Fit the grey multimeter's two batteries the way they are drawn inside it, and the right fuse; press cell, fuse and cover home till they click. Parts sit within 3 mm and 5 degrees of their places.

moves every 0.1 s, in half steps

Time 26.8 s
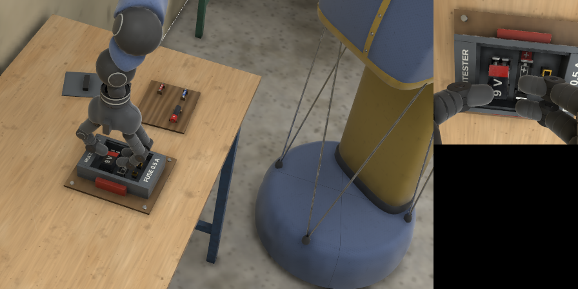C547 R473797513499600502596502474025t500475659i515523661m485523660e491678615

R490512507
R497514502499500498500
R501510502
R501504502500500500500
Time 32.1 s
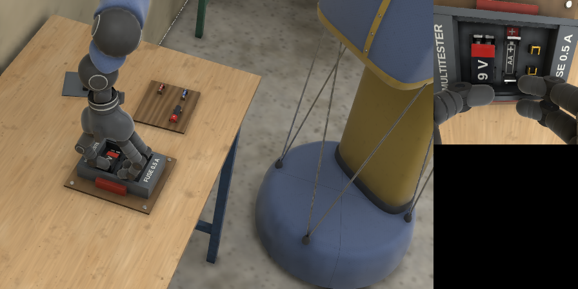C547 R475799505513599492594485470025t500476659i515523660m485523661e488686617

R504504502
R504500505
R505498506
R505498506
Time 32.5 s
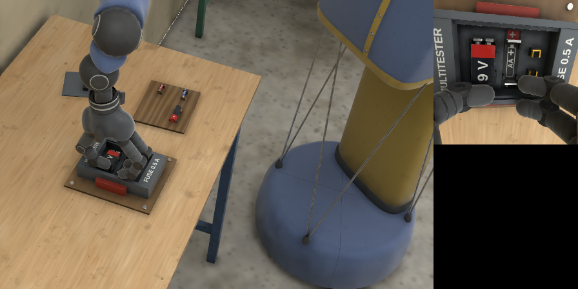C547 R475800506513599492594485470025t500476658i515523660m485523661e487687618

hold
hold
hold
R504494502501500502500t500499501
R504490505503500508500
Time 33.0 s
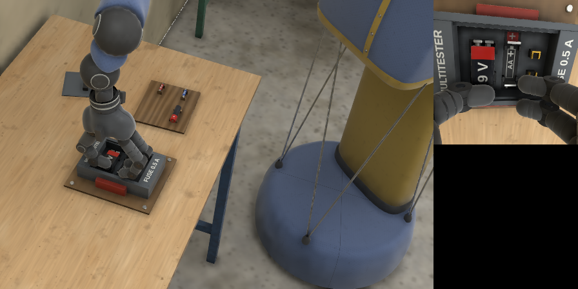C547 R475799506513599492594485471025t500476658i515523660m485523661e487686618

R506490511506500515500
R508494517510500523500
R508500517511500522500e523476470
R505506514510500517500
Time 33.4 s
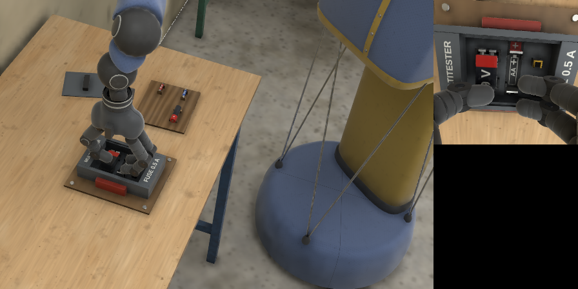C547 R476799509500600498596500470025t500475659i515523660m485523661e490681615

R503508508507502510500
R502508503504500505500
R503508500501500502500
R503510500
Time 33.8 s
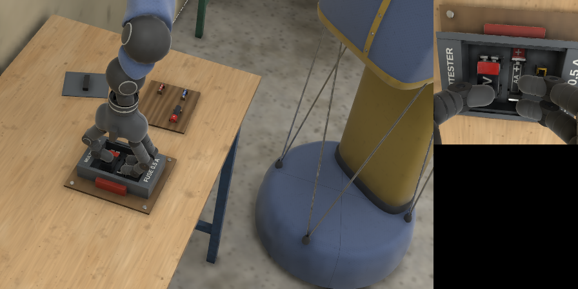C547 R476801511495600501595505470025t500476658i515523660m485523661e491680613

R504514499
R503516498t500499502
R503518500
R503518500t500498503
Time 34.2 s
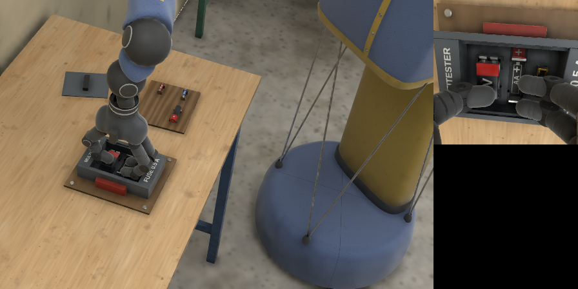C547 R476802510494600501595506470024t500477656i515523660m485523660e491681613

Rt500498504
R504516499
Rt500497505m500500501
hold
R504512502t500501504i500496500m500496501
R505498504499500498500t500502503
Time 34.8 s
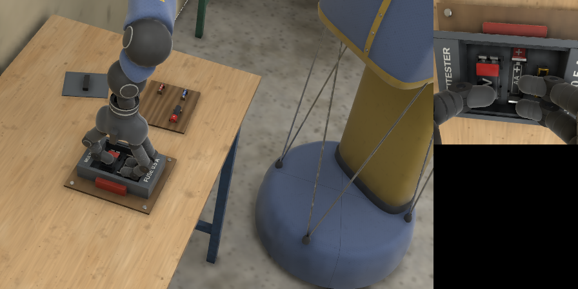C547 R476802510494600501595506470023t500477657i515522660m485523660e492681612

R508478507496500501500t500502502
R513462518486500505500t500501500i500498499m500499499
R520450530477498512500t500503498i500497499m500497499
R525450541470498517500t500501500i500500499m500499500
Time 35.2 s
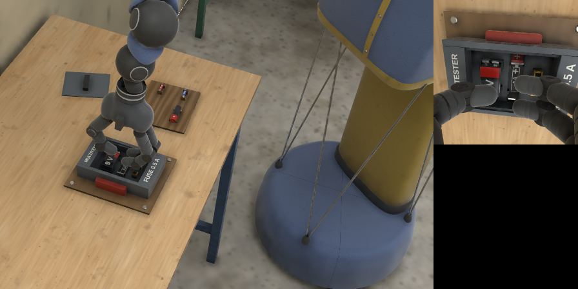C547 R477796514489599492595509470017t500479658i515519660m485519660e487676625

R532458546470498517500i500501500e464474612
R543466561475496514500e470478607
R552474576481496512500i500501501m500501500e473484605
R556484585489496506500e481488589
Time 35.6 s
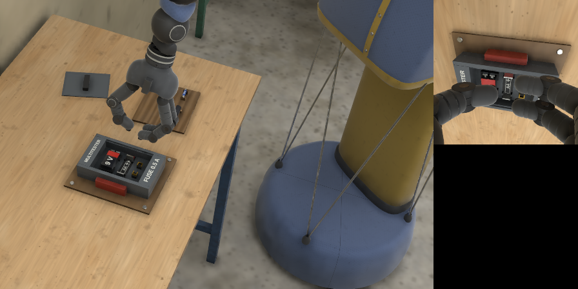C547 R486788527477594473594514470017t500480659i515519660m485518660e480670648

R557494590498496501500
R556500588504496499500
R556504585508496497500e493494550
R554512582512496493500e494496539
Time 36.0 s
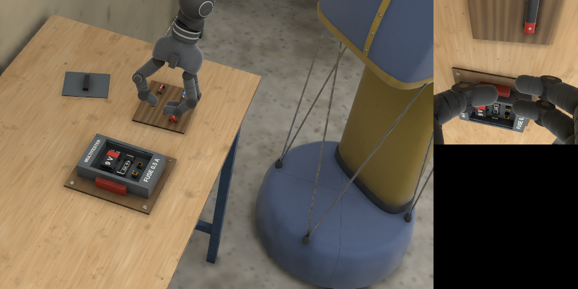C547 R498788546477593472595515473017t500480659i515520660m485519660e478667662

R548522574517496490500e495502524
R535534557521498484500e494514505
R522540536521500484500e493522490
R512538516514500489500e494524485
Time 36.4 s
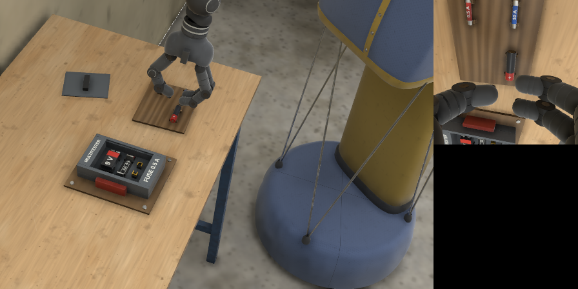C547 R505795559486598483597509476017t500480659i515519660m485519660e477669664

R506530505
R504516502
hold
hold
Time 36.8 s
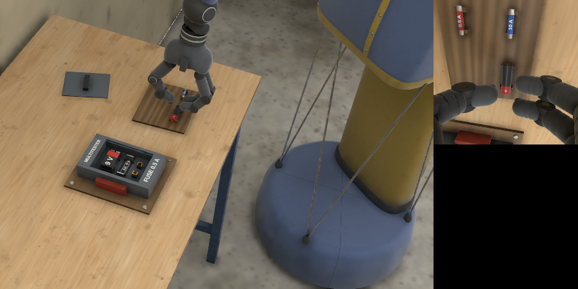C547 R506799560488598486597508476017t500480659i515519660m485519660e477671663

hold
R502500499502500493500
R500502497503500488500
R499504498504498479500
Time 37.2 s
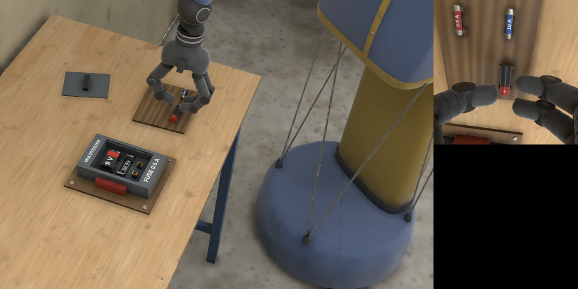C547 R506800560495599488597502476017t500480659i515519660m485519660e476673664

R499506498505498474500
R499508498505500474500
R499510498506500475500
R499510498505498476500
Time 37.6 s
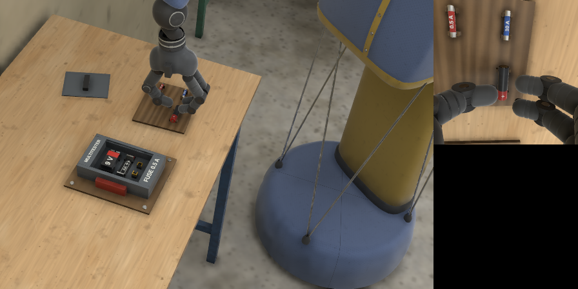C547 R506802560515599492596484477017t500480659i515519660m485519660e474679667

R502510499504498479500e492524503
R502512499504500485500e494520499
R502516499502500489500e495522496
R502518499501500494500
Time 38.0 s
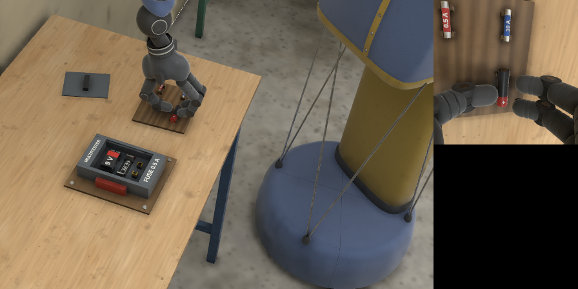C547 R506805560525597494594474477017t500480659i515519660m485519660e473683667

R502514499500500497500
hold
R503500500
hold
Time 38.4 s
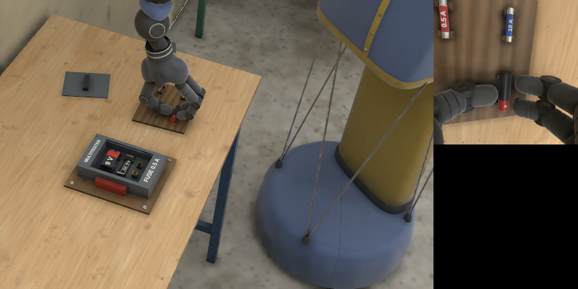C547 R506807560526596495594473477017t500480659i515519660m485519660e472685667

hold
Rt500505500i500496500m500496500
Ri500495500m500495500
Rt500505500i500495500m500495500
Rt500504500i500495500m500495500
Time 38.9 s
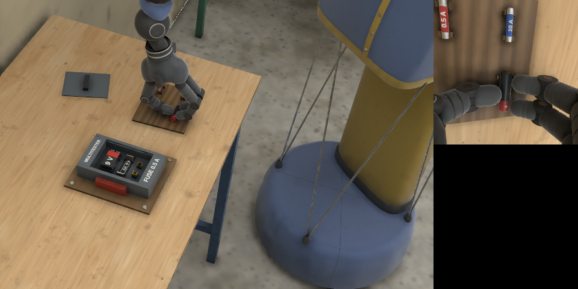C547 R506807560526596495594473477009t500484659i515515660m485515660e472685667

Rt500499500i500495500m500495500
Ri500498500m500499500
Rt500501498i500499499m500499499
Rt500504497i500499498m500499498
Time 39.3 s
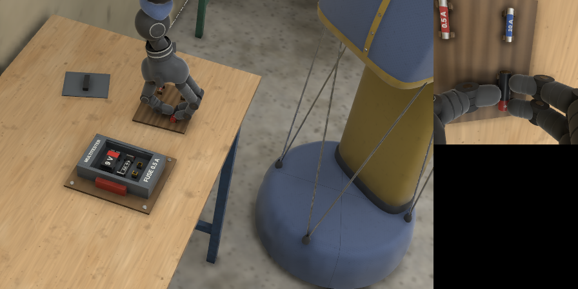C547 R506807560526596494594473477007t500483659i515513661m485513660e472685667

Rt500505497i500497498m500497498
hold
Rt500505498i500496498m500496498
hold
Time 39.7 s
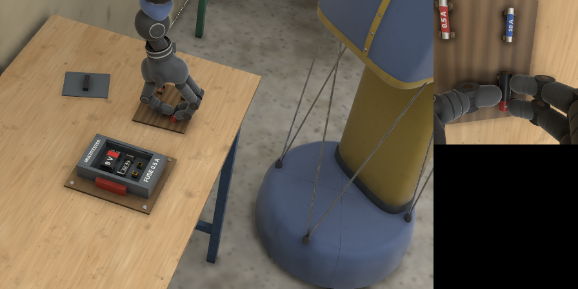C547 R506807560526596495594473477007t500484659i515513660m485513660e472685667

hold
R502486499
R502476499500500503500
R501466494496496508500
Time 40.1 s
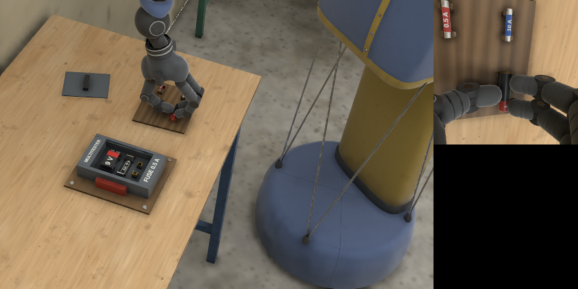C547 R506805560525597494594474477007t500484659i515513660m485513660e472684667

R500460490492490516500
R496456485486484525500
R494460482482478533500
R492460476483472540500e516450495
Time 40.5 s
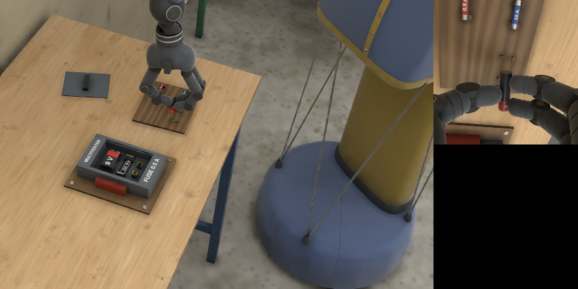C547 R504797557509599487599489490007t500484659i515513660m485513660e475676669

R491462472483466545500e521446484
R489468468488456541500e519456478
R489476468495448536500e514468479
R486482468499444533500e513474478
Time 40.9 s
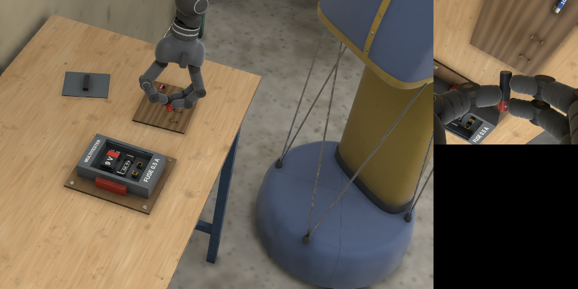C547 R500790550486596477596519522007t500484659i515513660m485513660e479665664

R484486469503440530500e513480478
R486488468508440527500e510482480
R487492470511438524500e510486477
R487496470511438522500e509488478
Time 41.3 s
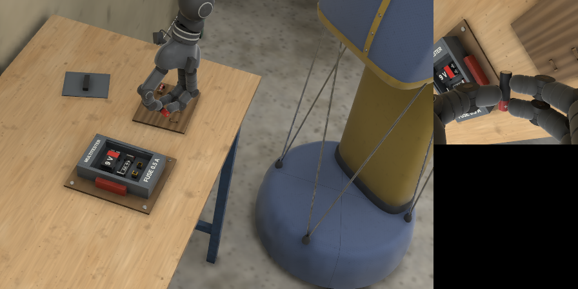C547 R497788543478594473570534562007t500484659i515513660m485513660e482660658

R484494469513438520500e508488481
R484496472513438520500e509490478
R488498471514438519500e510490477
R486496471514438519500e510490477
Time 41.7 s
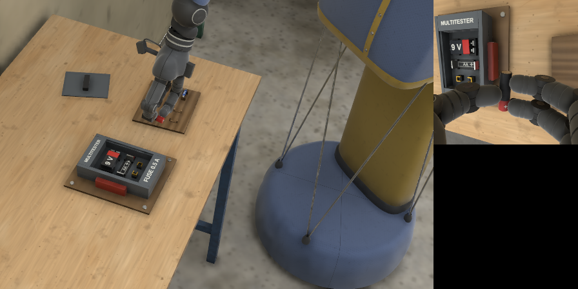C547 R493788537478593472528534590007t500484659i515513660m485513660e485657653

R486496471514438519500e510490477
R486496471513438520500e512488476
R486498471513438520500
R487498470514438519500
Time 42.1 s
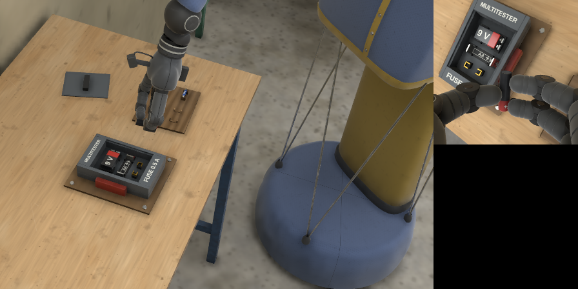C547 R489788530477593471480524595007t500484659i515513660m485513660e488653647

R486498471516438518500
R486498471518438517500e520488463
R486500468518438517500e523486458
R485502466521438514500e512508459
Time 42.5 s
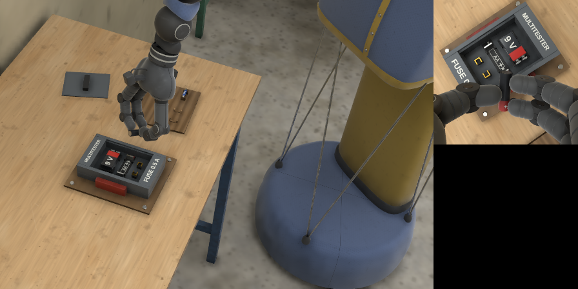C547 R486789524479594473436508577007t500484659i515513660m485513660e493650639

R482506466524440509500e502528456
R481512464530444500500e501542442
R481520464535452494500e512548419
R486526468534464489500e526544401
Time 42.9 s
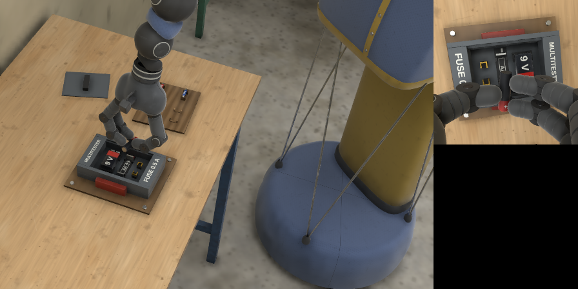C547 R481792516487598486410494544007t500484659i515513660m485513660e495657626

R491528472530474487500
R497526482520486490500
R501526494509494496500
R498514501
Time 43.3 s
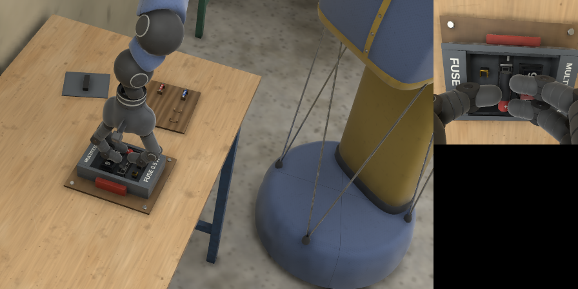C547 R479798513495600501405495531007t500484659i515513660m485513660e500663612

R501504502501500502500
hold
hold
hold
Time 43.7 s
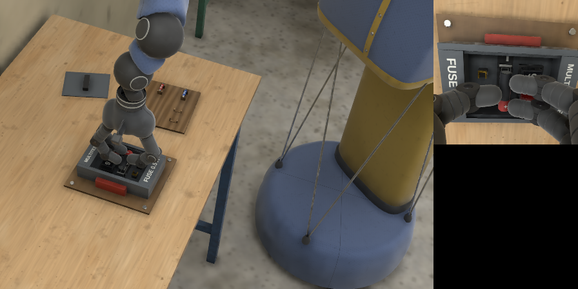C547 R479799513495600502405495531007t500484659i515513660m485513660e500663611

R503500498498500501500
R502504496
R503506498
R502506499
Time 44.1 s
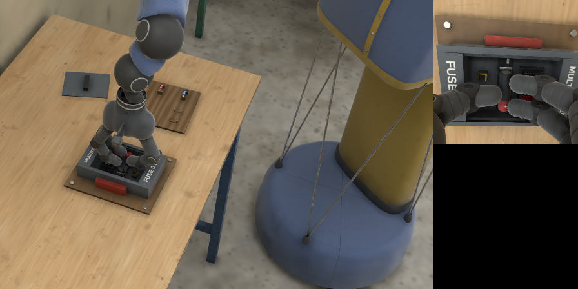C547 R479801512495600501405495531007t500484659i515513660m485513660e500664611

R502502499
R502500496
R503500498
R502502499
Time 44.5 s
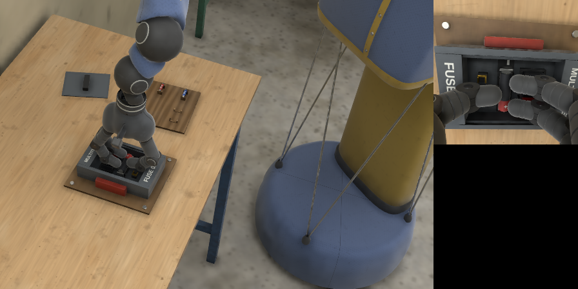C547 R479801512495600501405495531007t500484659i515513660m485513660e500665610

hold
hold
hold
Rt500503498i500498499m500498499
Rt500499500i500499500m500499500
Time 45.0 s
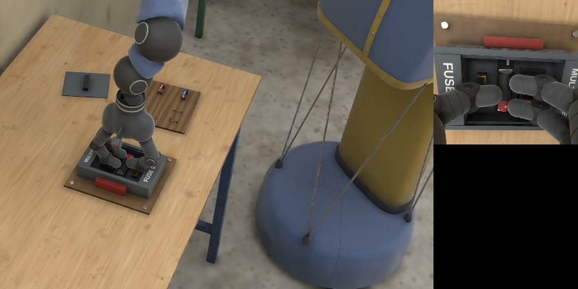C547 R479802512495600501405495531007t500484659i515513660m485513660e499665610

Rt500498500i500502500m500502500
Rt500497500i500503500m500503500
R504498499t500497500
hold
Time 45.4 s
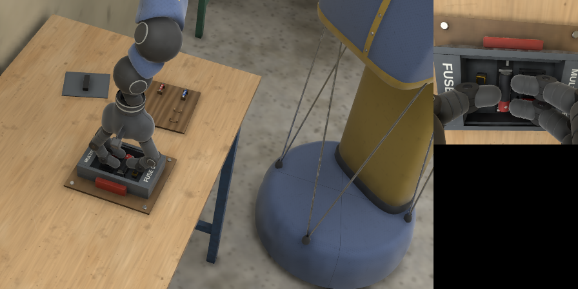C547 R479802512495600501405495531010t500483658i515516660m485516660e499665610

Rt500496501i500502500
R504498499i500501500m500501500
R504496499t500496502
R504490499t500496502
R503484500501498502500t500496502
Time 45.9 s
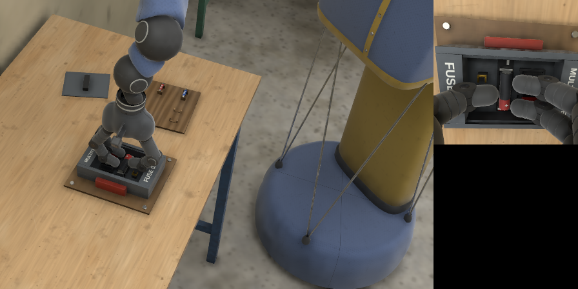C547 R479801512495600501405495531015t500479659i515517660m485517660e500664610

R498480501502498506500t500499501i500501500
R497482502503500510500t500501499
R492490503505500514500t500502499
R489496506506500515500t500502499
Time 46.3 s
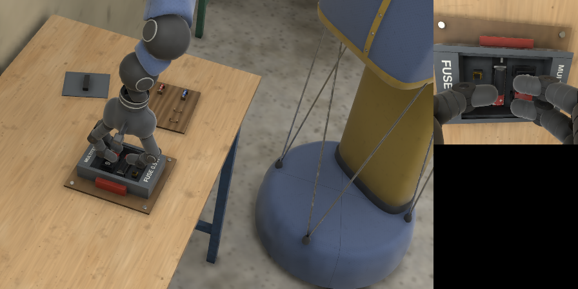C547 R477798513487599503405487530015t500480659i515518660m485517660e503661608

R488498504506500515500e515506476
R491498504506500515500e507516480
R494498505504500512500e502516486
R497500502503500508500e500516490
